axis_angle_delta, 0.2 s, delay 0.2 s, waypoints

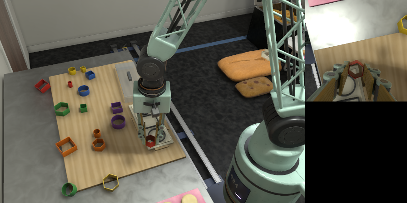R 441 -194 103, 2 1 -100, 94 -34 1, 35. Base. Camera 683 443 925, -27 -68 -68, -93 35 1

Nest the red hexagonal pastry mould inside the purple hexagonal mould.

position: -2.1 -9.6 0.3; rotation: -0.12 0.09 0.99 8.4; gripper: 2.8
base: 0.0 0.0 0.0
